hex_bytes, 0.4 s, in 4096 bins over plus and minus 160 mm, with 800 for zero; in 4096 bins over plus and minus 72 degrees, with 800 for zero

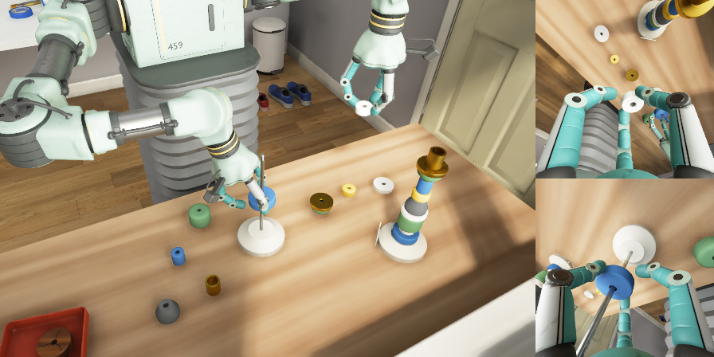R -17 594 578, 34 94 4, -56 17 81, 53, tips 0 -38 146, 22 13 144, -34 20 146. L 214 422 693, 0 100 0, 32 0 -95, 33, tips 0 26 147, 18 -11 145, -22 -14 146. Camera 724, 1 68 74, 100 -2 0

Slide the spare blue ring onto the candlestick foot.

8CB877A8A800800800BBE800800800800800800800800800800800800800800800E03800800800800800800800800800
